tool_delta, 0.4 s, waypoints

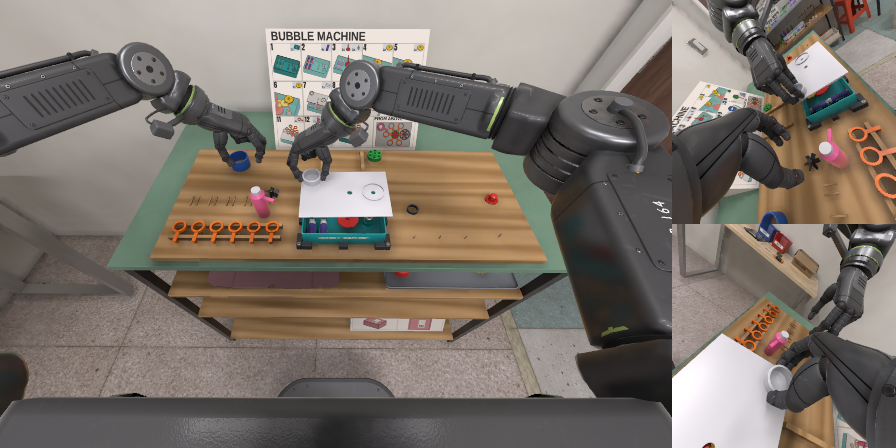R -51 385 396, -1 99 -10, -100 0 8, 32, tips 12 16 104, 20 60 105, 6 61 105, -8 36 47, -18 35 43. L -188 363 422, 0 100 0, -95 0 -31, 42, tips 13 -12 105, 20 -66 105, 6 -67 105, -8 -33 55, -18 -33 50. Base. Head 0 54. Camera 523, 0 82 58, 100 0 0

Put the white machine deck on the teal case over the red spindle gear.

R498500518500502500485t503528491i498487496m500487496r500500500l500500500 L500500500500500500501t500500500i500500500l500500500 B500500500
